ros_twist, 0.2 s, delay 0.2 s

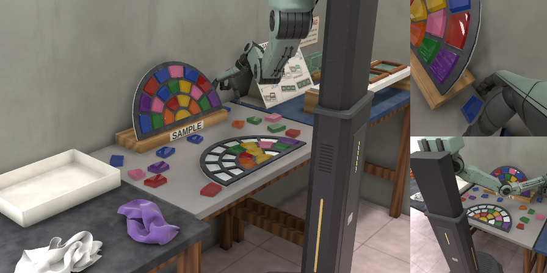R 586 -490 63, -1 1 -100, 99 16 -1, 106, tips 19 -7 149, 31 119 150, 8 118 150, -13 48 79. Base. Camera -641 1706 927, 48 -79 -39, -85 -52 1

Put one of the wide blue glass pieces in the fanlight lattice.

twist: {linear: {x: 0.001, y: -0.003, z: -0.006}, angular: {x: 0.00, y: 0.00, z: 0.00}}
gripper: {position: 0.106}
thumb: {thumb_x: 0.000, thumb_y: 0.000, thumb_z: 0.000}
index: {index_x: 0.000, index_y: 0.000, index_z: 0.000}
middle: {middle_x: 0.000, middle_y: 0.000, middle_z: 0.000}
ring: {ring_x: 0.000, ring_y: 0.000, ring_z: 0.000}
cmd_vel: {linear: {x: 0.000, y: 0.000}, angular: {z: 0.00}}
